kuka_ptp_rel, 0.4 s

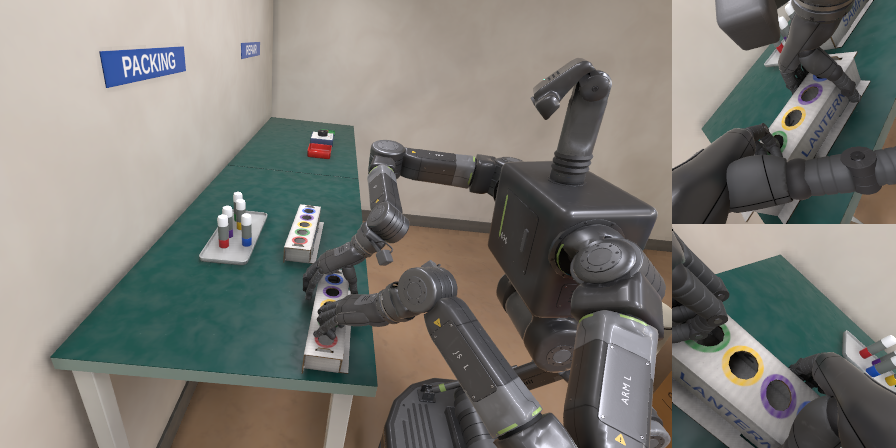R joints 98 14 -99 105 50 -81 93, 492 36 826, 0 0 -100, 100 7 0, 91, tips 15 -6 124, 20 100 125, 4 100 125, -13 101 121, -28 101 104. L joints 47 55 -37 129 54 -76 27, 445 189 845, 5 -2 -100, -87 49 -5, 79, tips 116 9 52, 23 -81 105, 3 -88 106, -13 -79 106, -32 -103 103. Torso joints 199. Base. Camera 514 705 1366, -2 -89 -46, -99 -3 10

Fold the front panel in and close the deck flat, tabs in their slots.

R: PTP_REL {A1 4.79, A2 1.41, A3 1.73, A4 5.20, A5 -0.31, A6 -3.19, A7 2.01}
R: GRIP(91.6)
L: PTP_REL {A1 5.60, A2 0.29, A3 2.74, A4 0.92, A5 6.19, A6 -5.08, A7 0.18}
L: GRIP(76.8)
